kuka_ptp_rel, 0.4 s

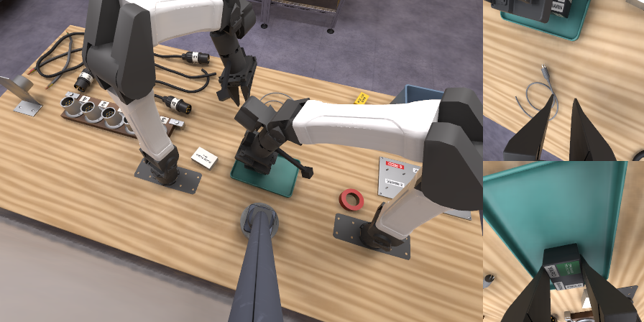R joints 72 13 111 38 86 -13, 166 32 26, 2 30 -95, -100 7 0, 45. L joints 19 7 103 64 70 21, 305 139 107, -2 -35 -94, -2 94 -35, 29. Camera -102 18 623, 40 12 -91, 29 -96 0

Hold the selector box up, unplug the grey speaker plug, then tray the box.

R: PTP_REL {A1 0.00, A2 0.00, A3 0.00, A4 0.22, A5 0.00, A6 0.00}
R: GRIP(63.7)
